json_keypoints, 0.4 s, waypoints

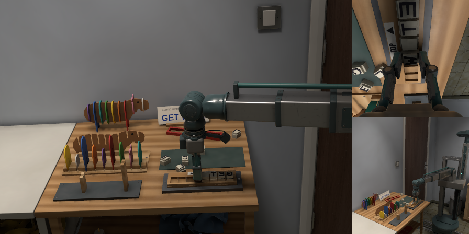R 712 -224 52, 0 0 -100, 8 100 0, 31. Camera 765 1056 891, 0 -89 -45, -100 4 -7
{"arm": {"points": [712.2, -224.3, 172.2, 710.1, -249.7, 52.2, 714.2, -199.1, 52.1]}}

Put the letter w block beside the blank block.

{"arm": {"points": [712.1, -224.3, 164.3, 711.4, -234.4, 44.3, 712.8, -214.5, 44.3]}}
